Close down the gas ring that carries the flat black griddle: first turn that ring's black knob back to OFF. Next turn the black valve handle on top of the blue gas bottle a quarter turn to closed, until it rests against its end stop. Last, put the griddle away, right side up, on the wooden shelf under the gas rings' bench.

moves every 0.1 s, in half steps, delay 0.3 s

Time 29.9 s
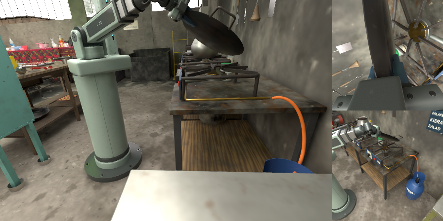C523 R534483469580555525447583485023e469457468

R415490432500510493500
R414492433501510494500
R410494431501510494500
R412498432500510493500
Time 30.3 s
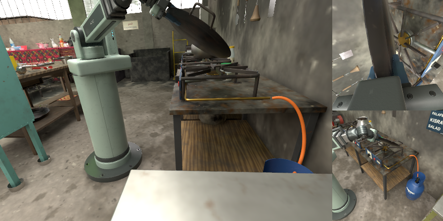C523 R515481453580557518444582488023e452455459

R410500431500510493500
R410506436499510495500
R411514439499508495500
R412524441500506496500
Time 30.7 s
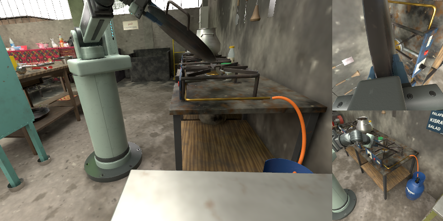C523 R496481438580559513442581492023e436455450

R411532446501506498500
R414542452500504500500
R417554460497502501500
R423568469499500502500
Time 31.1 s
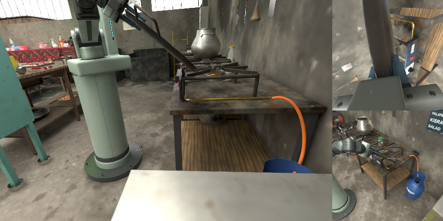C523 R476486424579561508439579495023e420458441

R430576477499498502500
R437586484499494502500
R444588493499492502500
R453590501502492501500
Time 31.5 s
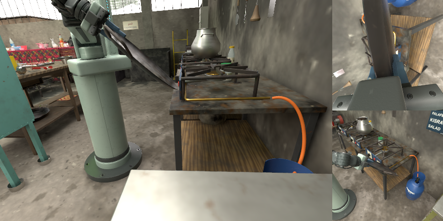C523 R458499414575566506434575495023e408466435

R460592509501490498500
R468596516500486496500
R475594523501486494500
R482594531502486492500
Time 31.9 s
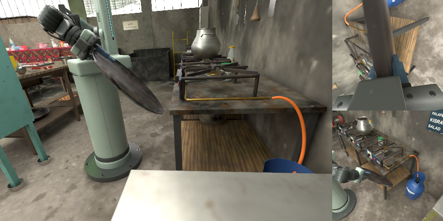C523 R446520412570571509430570491023e400481431

R487590539502484492500
R490588545503484490500
R492590549504484489500
R495584555505484487500
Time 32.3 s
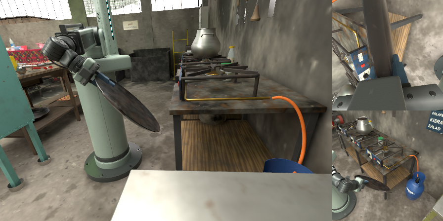C523 R440544417568571516431570483022e397500432

R499578562507484488500
R501578566507484488500
R504578572505484487500
R508570574507486488500
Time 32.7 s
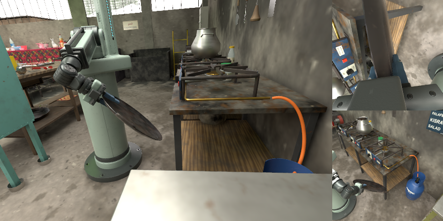C523 R439566428568569526436573475022e396519436

R513566577508488486500
R516562579508488486500
R520558584510490487500
R526552587510490487500
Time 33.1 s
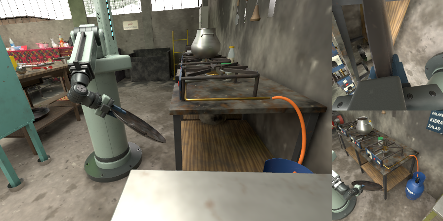C523 R440586443568565534442576470022e397536445

R533548586510492487500
R539546588509492489500
R546540585509494489500
R556534582509496489500
